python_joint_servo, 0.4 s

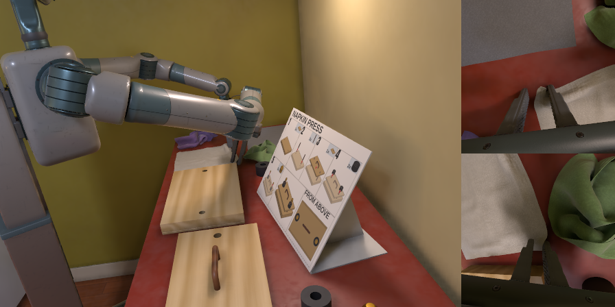R joints 66 14 -75 70 -96 92 -165, 618 -14 23, -29 17 -94, 57 -76 -31, 18. L joints 85 24 -111 66 95 -67 8, 727 200 13, -1 0 -100, -56 -83 0, 38. Torso joints 754. Base. Camera -57 -1135 565, 47 81 -36, 83 -54 -14
right.servo_j([1.152, 0.237, -1.308, 1.218, -1.670, 1.603, -2.879])
right.gripper.move(0.018)
left.servo_j([1.487, 0.415, -1.940, 1.160, 1.665, -1.175, 0.145])
left.gripper.move(0.038)
torso.move(0.754)
base.move(0.000, 0.000, 0.000)

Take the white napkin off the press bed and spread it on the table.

right.servo_j([1.161, 0.247, -1.316, 1.213, -1.691, 1.595, -2.871])
left.servo_j([1.487, 0.415, -1.941, 1.160, 1.663, -1.175, 0.146])
